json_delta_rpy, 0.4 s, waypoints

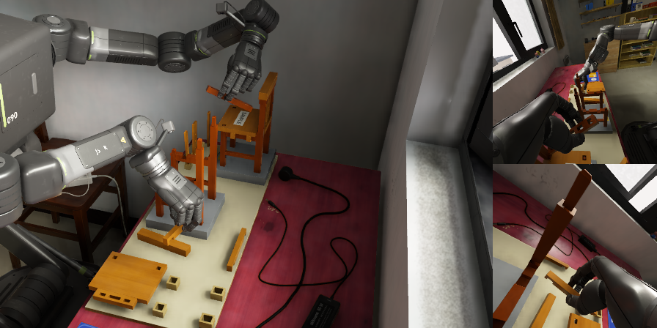R 533 -110 114, 0 1 -100, 99 -15 0, 6, tips 14 30 125, 22 52 125, 4 50 125, -10 41 57, -20 38 56. L 518 207 267, -38 -25 -89, -36 92 -11, 13, tips 14 -26 125, 24 -53 124, 5 -53 124, -10 -42 57, -20 -35 60. Base. Camera 830 -885 841, -18 80 -57, 97 25 5

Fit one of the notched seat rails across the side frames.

{"right": {"position": {"x": -48.3, "y": 4.3, "z": 61.1}, "rotation": {"roll": -0.1, "pitch": 0.8, "yaw": 7.9}, "grip": 0.01, "thumb": {"thumb_x": 2.8, "thumb_y": 23.8, "thumb_z": -8.0}, "index": {"index_x": -1.8, "index_y": -10.3, "index_z": -4.6}, "middle": {"middle_x": 0.7, "middle_y": -12.1, "middle_z": -6.8}, "ring": {"ring_x": -0.3, "ring_y": 0.2, "ring_z": -0.7}, "little": {"little_x": 1.0, "little_y": 0.0, "little_z": 0.3}}, "left": {"position": {"x": -0.6, "y": -0.5, "z": 0.1}, "rotation": {"roll": 0.1, "pitch": -0.1, "yaw": 0.0}, "grip": 0.00, "thumb": {"thumb_x": 1.7, "thumb_y": -17.0, "thumb_z": -4.0}, "index": {"index_x": -1.9, "index_y": 8.1, "index_z": -3.5}, "middle": {"middle_x": 0.6, "middle_y": 8.6, "middle_z": -4.3}, "ring": {"ring_x": -0.1, "ring_y": -0.1, "ring_z": -0.3}, "little": {"little_x": 0.6, "little_y": -0.1, "little_z": 0.2}}}
